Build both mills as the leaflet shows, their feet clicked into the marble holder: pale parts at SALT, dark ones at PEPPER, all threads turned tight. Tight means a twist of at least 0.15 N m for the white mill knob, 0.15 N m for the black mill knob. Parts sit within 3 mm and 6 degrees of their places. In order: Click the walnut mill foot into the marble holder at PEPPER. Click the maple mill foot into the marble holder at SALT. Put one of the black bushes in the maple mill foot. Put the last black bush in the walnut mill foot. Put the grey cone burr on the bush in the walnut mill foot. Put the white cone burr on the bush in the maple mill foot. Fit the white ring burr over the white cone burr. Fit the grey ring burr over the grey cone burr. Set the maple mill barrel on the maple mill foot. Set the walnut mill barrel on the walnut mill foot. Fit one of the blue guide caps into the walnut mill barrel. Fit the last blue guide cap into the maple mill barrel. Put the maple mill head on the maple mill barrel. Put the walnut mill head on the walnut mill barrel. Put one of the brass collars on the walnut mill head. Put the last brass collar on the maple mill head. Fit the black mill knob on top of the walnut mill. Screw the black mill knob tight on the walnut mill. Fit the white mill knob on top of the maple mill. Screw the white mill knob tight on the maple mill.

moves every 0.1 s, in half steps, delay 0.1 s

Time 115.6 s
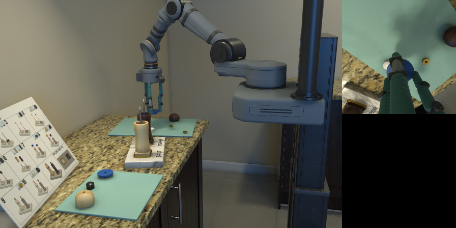C515 R474599631499600500524500597050e508486602

R496430422
R496432422
R496434422
R495434421
R492438417
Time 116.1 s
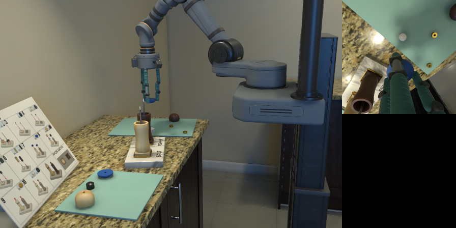C515 R473580610500600500524500597050e514472585

R489444412
R487450409
R489454408e518482450
R489462415
R493472429
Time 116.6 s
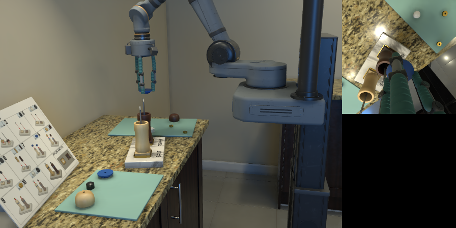C515 R470565586500600500524500597050e519465568

R493492452
R496512479
R497514495
hold
hold
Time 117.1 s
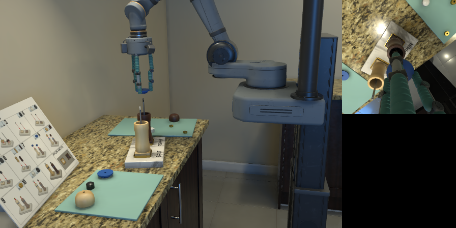C515 R469564575501600499524500597050e519464563

hold
R500516500
R500534500
R499536498
R497530499
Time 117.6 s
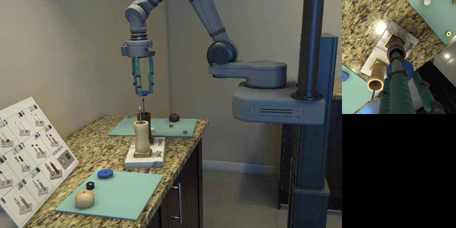C515 R469567575501600499524501597050e518464563

R500540500
R501552502
R500558500
R500554500498502501500
R500538500499512503500
